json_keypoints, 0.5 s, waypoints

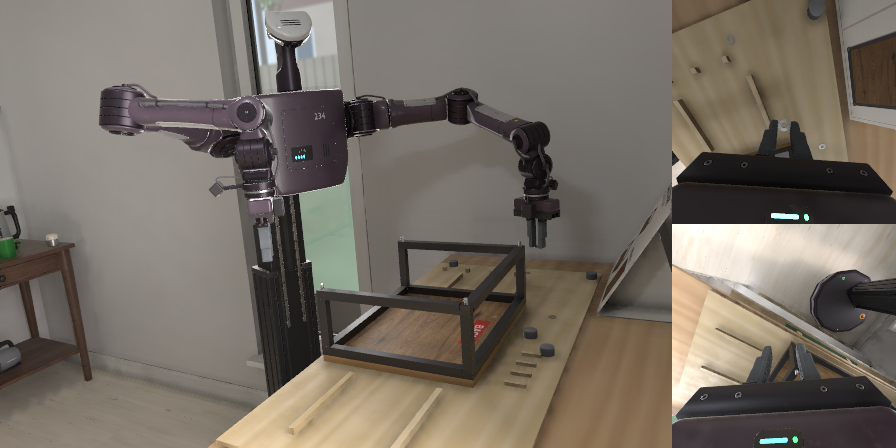R 411 -312 274, 0 0 -100, -85 52 0, 34. L 535 427 150, 0 0 -100, 100 1 0, 17. Base. Camera 1438 -838 564, -81 55 -21, 58 81 -9
{"right": {"points": [410.4, -311.6, 394.3, 433.5, -325.7, 274.4, 387.7, -297.6, 274.3]}, "left": {"points": [535.1, 426.6, 270.0, 554.0, 427.3, 150.0, 516.6, 426.8, 150.0]}, "base": [0.0, 0.0, 0.000]}

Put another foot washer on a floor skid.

{"right": {"points": [410.5, -312.4, 394.1, 433.6, -326.3, 274.2, 387.8, -298.3, 274.1]}, "left": {"points": [563.7, 335.1, 323.9, 581.3, 335.5, 203.8, 545.5, 335.0, 203.9]}}
